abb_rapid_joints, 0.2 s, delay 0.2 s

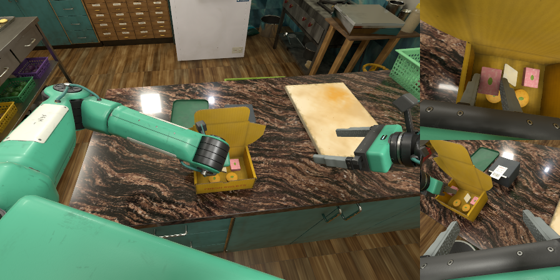R joints 39 62 -37 130 -99 58 -5, 506 -178 1174, 37 67 -64, 87 -50 -1, 110. L joints 71 35 -98 126 -139 96 116, 475 133 1000, 42 18 -89, 39 -92 0, 34. Torso joints 786. Base. Head 17 51. Camera 128 21 1572, 60 18 -78, 29 -96 0
T_ROB_R: MoveAbsJ [39.0,61.8,-37.1,130.1,-99.0,57.8,-5.0], vmax, fine, tool0;
T_ROB_R: g_MoveTo 110.0;
T_ROB_L: MoveAbsJ [70.9,35.2,-98.4,126.4,-138.6,96.2,116.3], vmax, fine, tool0;
T_ROB_L: g_MoveTo 34.3;
Set_torso [786.3];
Set_base [0.0,0.0,0.0];
Set_head [16.7,50.8];

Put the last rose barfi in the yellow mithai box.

T_ROB_L: MoveAbsJ [67.5,35.9,-100.4,120.8,-143.4,90.5,114.0], vmax, fine, tool0;
T_ROB_L: g_MoveTo 31.3;
